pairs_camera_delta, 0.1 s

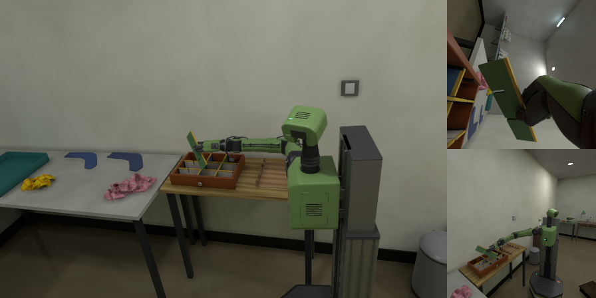R -141 -5 1871, -71 -2 71, -71 4 -71, 0, tips 15 40 123, 24 54 125, 6 54 125, -10 36 64. Base. Camera 1068, -12 -87 -48

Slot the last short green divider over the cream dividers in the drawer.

position x=-5 y=-19 z=+24 rotation rx=+0.6 ry=+7.3 rz=+6.7 thumb thumb_x=+3 thumb_y=+17 thumb_z=-7 index index_x=-2 index_y=-8 index_z=-3 middle middle_x=-1 middle_y=-8 middle_z=-4 ring ring_x=+0 ring_y=+0 ring_z=+0 | base forward=+0 left=+0 turn_left=+0.0
